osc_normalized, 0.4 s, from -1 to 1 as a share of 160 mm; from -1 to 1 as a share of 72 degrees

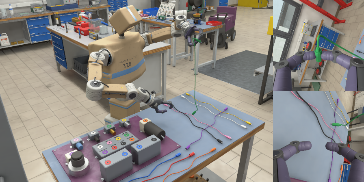R 480 -155 109, 49 63 -60, 74 7 67, 26, tips 0 -21 130, 0 21 131. L 598 -36 529, 75 -59 -30, -50 -22 -84, 6, tips 0 12 129, 0 -11 130. Base. Camera 1101 -1351 906, -53 73 -44, 82 57 -4

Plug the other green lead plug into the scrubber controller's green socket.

[0.008, 0.062, -0.067, 0.271, 0.252, -0.261, 0.58, 0.000, 0.000, 0.000, 0.000, 0.000, 0.000, 0.025, 0.052, -0.080, 0.094, -0.042, 0.021, 1.00, 0.000, 0.000, 0.000, 0.000, 0.000, 0.000, 0.000, 0.000, 0.000]
